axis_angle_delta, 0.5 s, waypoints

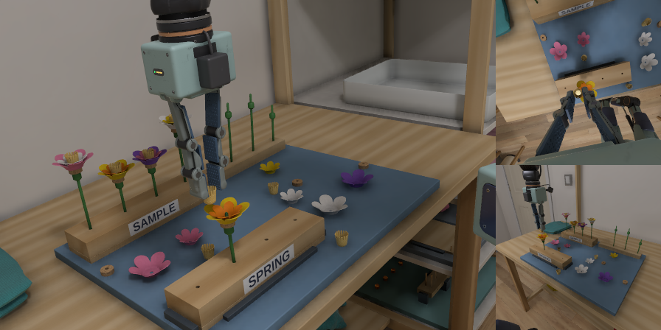R 331 386 194, 0 0 -100, 42 -91 0, 20. Base. Camera -259 545 470, 86 -32 -40, -38 -92 -10

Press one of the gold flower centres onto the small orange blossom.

position: -0.3 -1.2 -0.5; rotation: 0.59 0.28 -0.75 0.2; gripper: 1.8
base: 0.0 0.0 0.0
